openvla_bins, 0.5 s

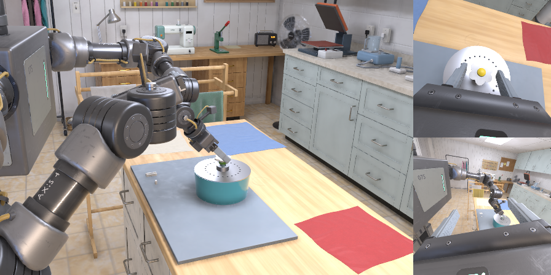R -119 -94 830, -19 -29 94, 92 -38 6, 110. L 51 57 1415, 64 60 49, 35 34 -87, 65. Base. Camera 713, 2 -93 -36

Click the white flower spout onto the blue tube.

128 128 128 128 128 128 255 102 80 99 128 129 128 198 128 128 128
